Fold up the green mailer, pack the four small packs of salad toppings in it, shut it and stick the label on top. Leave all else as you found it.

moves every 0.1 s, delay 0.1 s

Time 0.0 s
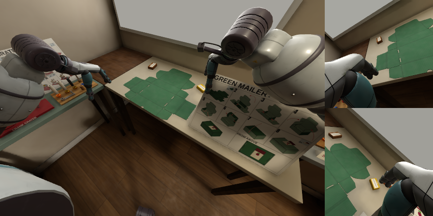C550 R552578359500600500526500596119t521487652i530630654m506630655e636565274 L416592361501600500473500404119t521513652i530370654m506370654e340591261 E516550

hold
E490500
E465500
E435500
E413500
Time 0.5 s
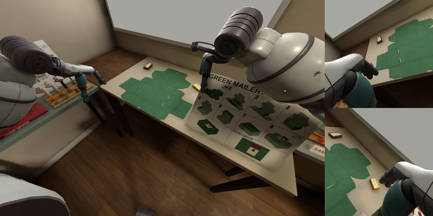C550 R542578363500600500519500598119t521487652i530630654m506630655e632565283 L407592355501600500480500402119t521513652i530370654m506370654e338591249 E511550

E412500
E433501
hold
hold
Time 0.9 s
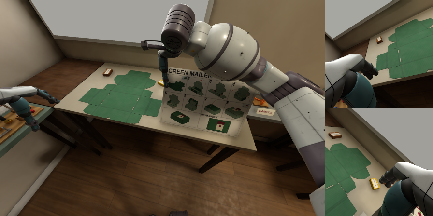C550 R496578370500600500486500599119t521487652i530630654m506630655e607565325 L371592317501600500513500401119t521513652i530370654m506370654e341591195 E492550

hold
hold
hold
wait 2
R500496500e502491500 L500496500e499495499
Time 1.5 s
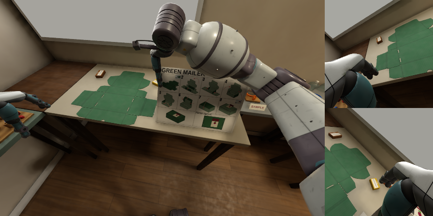C550 R491578370500600500482500598119t521487652i530630654m506630655e604565329 L368592313501600500517500401119t521513652i530370654m506370654e342591190 E490550

R500487500501500500500e505475499 L500488500501500500500e497484497
R500476500e507461498 L500478500e496473497
R500471499e506457497 L500472500e496468498
R500470499e504459495 L500471500501500500500e497468498
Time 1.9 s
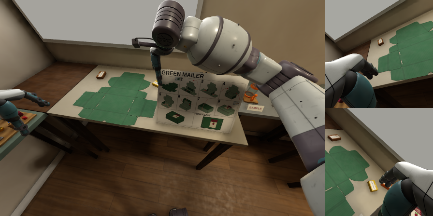C550 R491576372500600501482499598119t521487652i530630654m506630655e605561330 L368590315500600501517501401119t521513652i530370654m506370654e341590191 E490550

R500476500e504464493 L500476500e498470496
R500482500e504467492 L500481500e499472495
R500490500e505471491 L500488500499500500500e500475495
R500500500499500500500e504482492 L500498500e501482495
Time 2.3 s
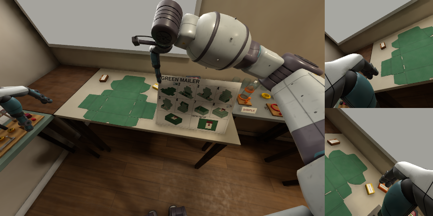C550 R490577377500600501482499598119t521487652i530630654m506630655e606555333 L367592320500600501517501401119t521513652i530370654m506370654e339588195 E490550

R500505501e502494496 L500504500499500500500
hold
hold
R500496500 L500497500
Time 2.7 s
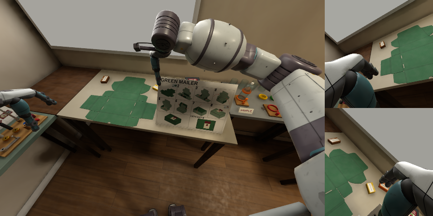C550 R490583379500600500482500598119t521487652i530630654m506630655e606555333 L366596322501600500517500401119t521513652i530370654m506370654e339587195 E490550

R502498499500500501500t500501500i500499500m500499500
R524496500494505505500t500504501i500496501m500495500
R552494503487511511500t500507501i500493501m500492500
R570492504483515514500t500509501i500491501m500490500
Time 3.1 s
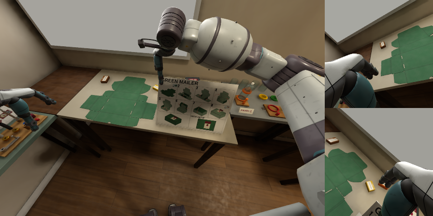C550 R496581379495600495487505599117t522489653i530626654m506627654e610555331 L366596322501600500517500401119t521513652i530370654m506370654e339587195 E490550

R574493503482516515500t500510500i500490500m500490500
R572492502482516515500t500510500i500490500m500490500
R570493502482516515500t500510500i500490500m500490500
R569494502482516514500t500511500i500490500m500489500
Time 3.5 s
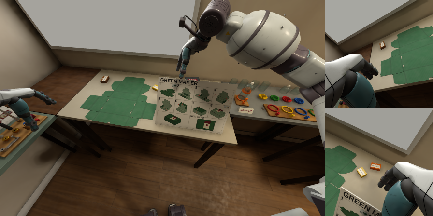C550 R525578379470592473506530595090t522502653i530613655m506614654e633555314 L366596322501600501517500401119t521513652i530370654m506370654e338587195 E490550

R568494502483515514500t500511500i500490500m500489500
R547495502489510510500t500511500i500490500m500489500
R521498501t500510500i500490500m500490500
Rt500509500i500490500m500490500
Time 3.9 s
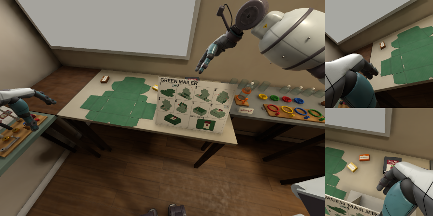C550 R547576379449578464515550586063t522516653i530599655m506599655e648554297 L366595322500600501517500401119t521513652i530370654m506370654e338587195 E490550

Rt500508500i500495500m500495500
Rt500502500i500496500m500496500
Rt500502500
Rt500502499i500496499
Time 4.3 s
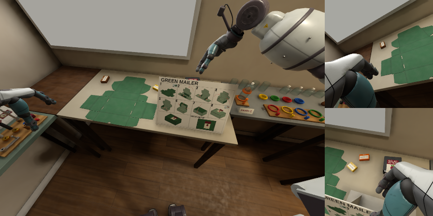C550 R548576379450579464515549586048t522523653i530592655m506592654e649554297 L366596322501600500517500401119t521513652i530370654m506370654e339587195 E490550

R501500500499500500500t499500500i500499500
R500500500t500501500i500501500
hold
Rt500501500
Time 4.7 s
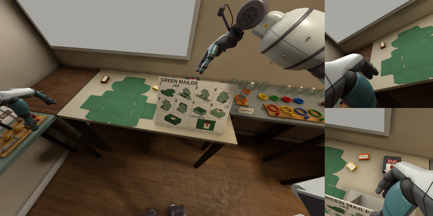C550 R548576379450578463515550585046t521525653i530590655m506591654e649554297 L366596322500600500517500401119t521513652i530370654m506370654e339587195 E490550

hold
R500505496t500502500i500497500m500497500
R497516488t500505500i500495500m500495500
R496525482i500494500m500495500
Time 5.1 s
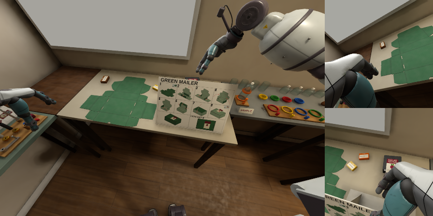C550 R547577378450578463515550585043t522526653i530589655m506589654e649554296 L366596322500600500517500401119t521513652i530370654m506370654e339587195 E490550

R496526481t500504500i500495500m500495500e510501485
R497523484500499500500t500504500e508499488
R498518488t500505499i500496499
R498513492t500499500i500499500
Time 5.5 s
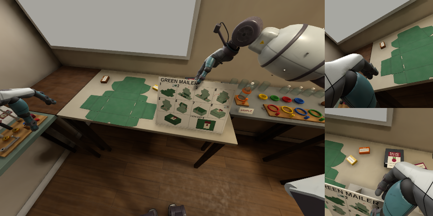C550 R546588371450578463515550585031t522532653i530583655m506583654e652554291 L366596322500600500517500401119t521513652i530370654m506370654e339587195 E490550

R499507497t499500500i500501500
Ri500501500
Rt500501500
hold
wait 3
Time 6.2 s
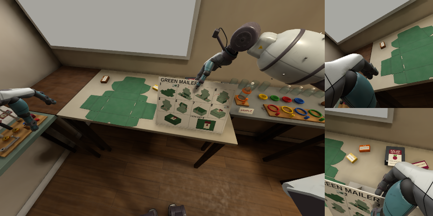C550 R545590369450578462515550585030t521533653i530583654m506583654e653555290 L366596322500600500517500401119t521513652i530370654m506370654e339587195 E490550

R499500500
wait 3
Rt500502500i500498500m500497500
Rt500504500i500496500m500495500
Rm500495500
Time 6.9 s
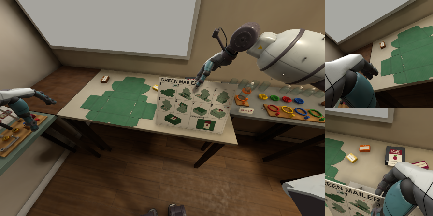C550 R545590369450578462515550585029t521533653i530582654m506582654e653555290 L366596322500600500517500401119t521513652i530370654m506370654e339587195 E490550

Rt500504500i500496500m500495500
Rt500503500i500496500m500495500
Rt500503500i500496500m500495500
Rt500503500i500496500m500495500
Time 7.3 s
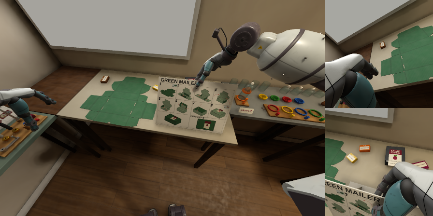C550 R545590369450578462515550585018t522538653i530577654m506576655e653555290 L366596322500600500517500401119t521513652i530370654m506370654e339587195 E490550

Rt500504500i500496500m500495500
Ri500496500m500500499
Rt500504500i500496500
Rt500504500i500495500m500502500
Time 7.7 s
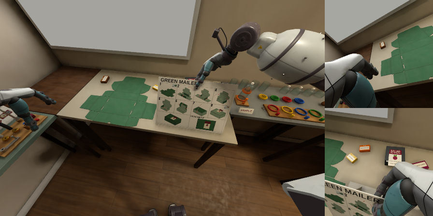C550 R545590369450578462515550585009t522542653i530572654m506571655e653555290 L366596322500600500517500401119t521513652i530370654m506370654e339587195 E490550

Rt500504500i500501500
Rt500504500i500502500
Rt499504500i500502500
Rt499504500
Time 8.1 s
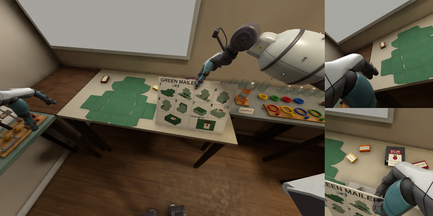C550 R545590369450578462515550585006t522547653i530572655m506574655e653555290 L366596322500600500517500401119t521513652i530370654m506370654e339587195 E490550

Rt500504500
Rt501502499i500496499m500498499
Rt501509496i500491497m500495498
Rt502517493i500486495m500493497
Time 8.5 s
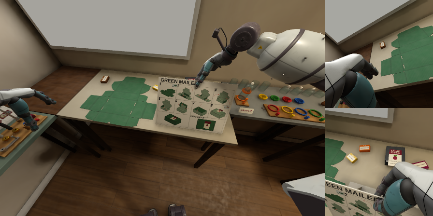C550 R545590369450578462515550585001t522551653i530572655m506573654e653555290 L366596322500600500517500401119t521513652i530370654m506370654e339587195 E490550

Rt502519492i500486494m500493497
R500496500t502519492i499486494
R500490500i499486495
R500484501
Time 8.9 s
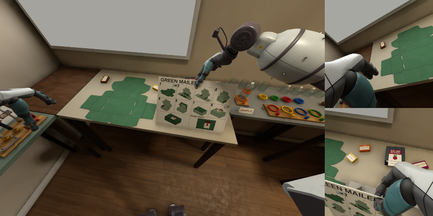C550 R545589369451578462515550585000t521552652i530570654m506571654e653555290 L366596322500600500517500401119t521513652i530370654m506370654e339587195 E490550

R500481500
R500481500
R500481500
R500484500
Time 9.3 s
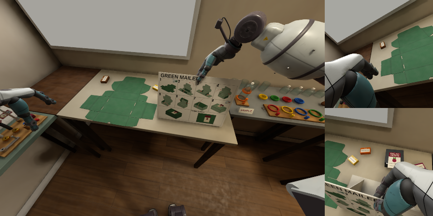C550 R545582370450578463515550585000t521551652i530569654m506571654e653553291 L366596322500600500517500401119t521513652i530370654m506370654e339587195 E490550

R500491500
hold
hold
R505500498500503500500
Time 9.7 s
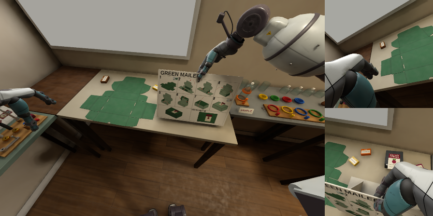C550 R545579370451578463515550585000t521551652i530569654m506571654e652553292 L366596322500600500517500401119t521513652i530370654m506370654e339587195 E490550

R510500495499506501500
R515499491499509501500
R518499490499511501500
R521499488499513501500
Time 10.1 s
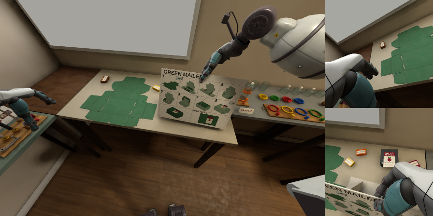C550 R550579367446578467523551583000t521551652i530569654m506571654e655551287 L366596322501600500517500401119t521513652i530370654m506370654e339587195 E490550

R523500487498515502500
R525500486498516502500
R527500486498516502500
R528499485499517502500
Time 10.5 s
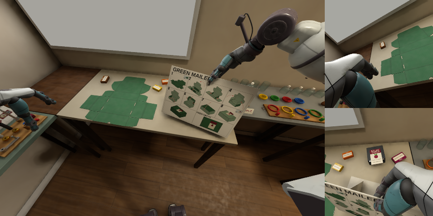C550 R559579362438576479539553575000t521551652i530569654m506571654e662546274 L366596322501600500517500401119t521513652i530370654m506370654e339587195 E490550

R529500484498518501500
R529500483498519501500
R529500483498519502500
R529500483498519502500
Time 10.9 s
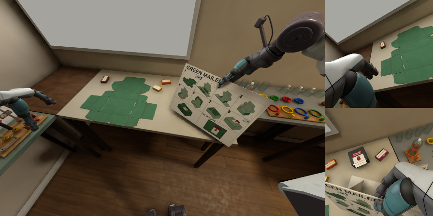C550 R571579356433574495556556561000t521551652i530569654m506571654e668538258 L366596322501600500517500401119t521513652i530370654m506370654e339587195 E490550

R529500483498519502500
R528500484498518502500
R528500484498518502500e503484464
R527500484498517502500
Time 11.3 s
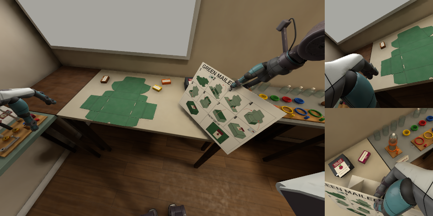C550 R583580350431572512569559542000t521551652i530569654m506571654e671529241 L366596322501600500517500401119t521513652i530370654m506370654e339587195 E490550

R526499485499517501500
R524500485498516501500
R523500486498516502500
R521500487498515502500
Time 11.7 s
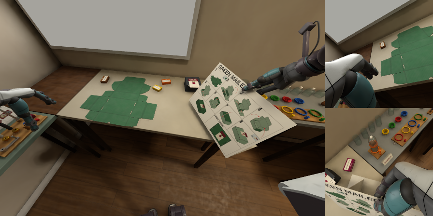C550 R595580345435571527576561523000t521551652i530569654m506571654e671522227 L366596322501600500517500401119t521513652i530370654m506370654e339587195 E490550

R519500488499513501500
R518499490499512501500
R516499491499511501500
R514500492499509501500e498497486
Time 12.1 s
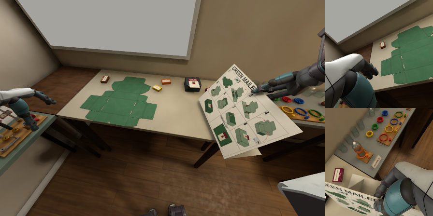C550 R603580340440570539577563507000t521551652i530569654m506571654e670517218 L366596322500600500517500401119t521513652i530370654m506370654e339587195 E490550

R512500492499508501500
R510501494499507501500
R507503495499505501500
R505507497500504501500
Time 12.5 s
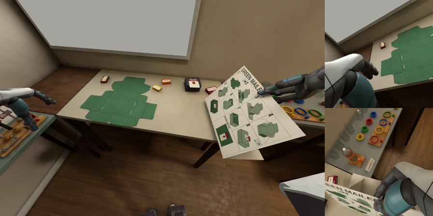C550 R608580338444570545577564497000t521551652i530569654m506571654e669515213 L366595322500600500517500401119t521513652i530370654m506370654e339586195 E490550

R504509498
R502513499500501500500
R500515500
R500514500
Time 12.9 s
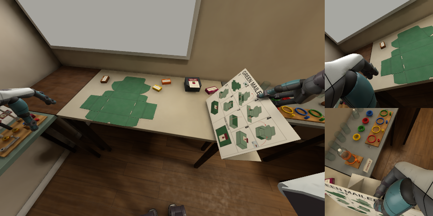C550 R609585337445570546577564495000t521551652i530569654m506572654e668514211 L366595322500600500517500401119t521513652i530370654m506370654e339586195 E490550

R500510500
R500507499t504520492i499488495m501493497
R500506499
hold
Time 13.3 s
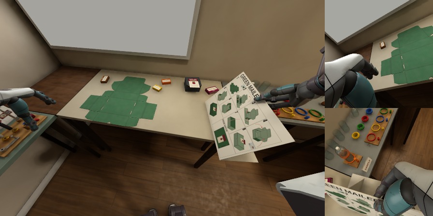C550 R609589337445570546577564495000t521551652i530569654m506571654e669514212 L366595322500600500517500401119t521513652i530370654m506370654e339586195 E490550

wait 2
R500500500t503515495i500491497m500495498
Rt501505498i500497499m500498499
Rt500499500i500501500m500501500
hold
Ri500501500m500501500
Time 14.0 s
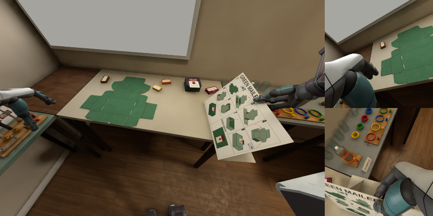C550 R609590337445570546577564495002t521549653i530570654m506572654e669514213 L366595322500600500517500401119t521513652i530370654m506370654e339586195 E490550

Rt500499500i500501500m500501500
Rt500497500i500503500m500503500
Rt500491500i500507500m500508500
Rt500487500i500512499m500512500
Rt500486501i500513500m500513501
Rt500487501i500511501m500511501
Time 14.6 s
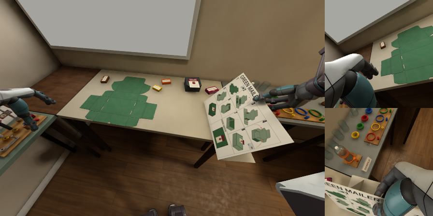C550 R609590337445570546577564495018t521541652i530578654m506581654e669514213 L366595322500600500517500401119t521513652i530370654m506370654e339586195 E490550

Rt500488500i500509500m500509500
Rt500488500i500509500m500509500
Rt500488500i500510500m500510500
Rt500488500i500511500m500511500
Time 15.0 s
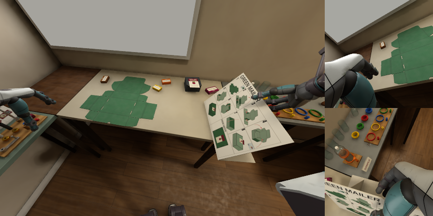C550 R609590337445569546577564495048t521525653i530592654m506595654e669514213 L366595322500600500517500401119t521513652i530370654m506370654e339586195 E490550

Rt501489500i500511500m500511500
Rt501489500i500511500m500511500
Rt500489500i500511500m500511500
Rt500489500i500510500m500510500
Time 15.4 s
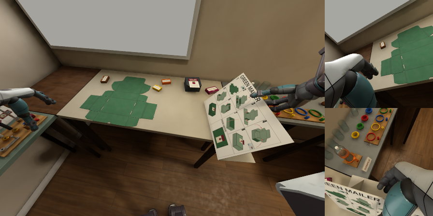C550 R609590337445569546577564495077t521511653i530607655m506609655e669514213 L366595322500600500517500401119t521513652i530370654m506370654e339586195 E490550

Rt500489500i500510500m500510500
Rt500489500i500509500m500510500
Rt500489500i500510500m500511500
Rt500490498i500508499
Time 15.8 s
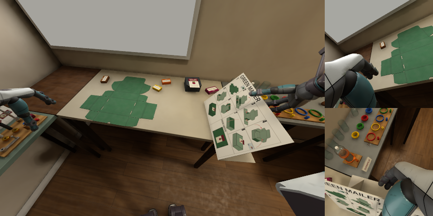C550 R609590337445569546577564495105t521496653i530621655m506623655e669514213 L366595322500600500517500401119t521513652i530370654m506370654e339586195 E490550

Ri500505499
Rt500497499
hold
hold
